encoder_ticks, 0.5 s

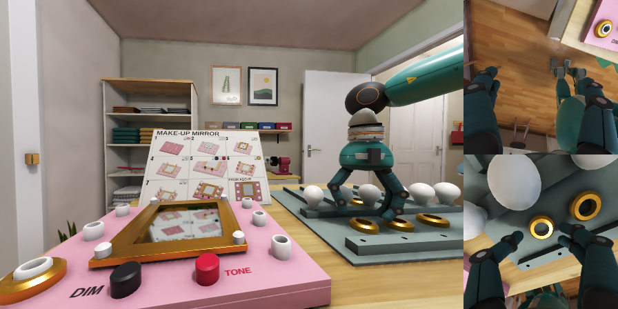R joints 79 106 -65 118 -80 75 -18, 400 -410 47, 0 0 -100, -63 -78 0, 54, tips 0 -36 145, 12 35 146, -12 35 146. L joints 27 120 22 127 -52 91 -40, 320 301 218, 0 0 -100, 0 -100 0, 126, tips 0 75 145, 12 -74 147, -12 -74 147. Torso joints 415. Base. Head -20 2. Camera 186 -31 176, 94 -34 -3, -34 -94 0
2950,3259,1314,3393,1138,2903,1843,54,0,-36,145,12,35,146,-12,35,146,2360,3417,2294,3497,1458,3080,1594,126,0,75,145,12,-74,147,-12,-74,147,415,0,0,2048,1822,2066

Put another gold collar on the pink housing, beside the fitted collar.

2926,3245,1301,3392,1113,2872,1851,44,0,-29,145,12,27,146,-12,27,146,2360,3417,2294,3497,1458,3080,1594,126,0,75,145,12,-74,147,-12,-74,147,415,0,0,2048,1823,2067
